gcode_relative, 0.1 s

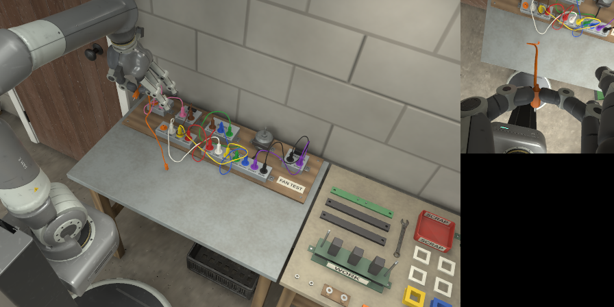R 454 30 505, 16 2 -99, 21 -98 1, 5, tips 0 -16 158, 30 95 177, 0 12 160, -30 96 176. Base. Camera -219 -559 1289, 59 25 -77, 46 -89 6

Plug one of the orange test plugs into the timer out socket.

G91 G1 X1.5 Y14.4 Z1.0 A0.2 B-0.1 C0.0 S0.0
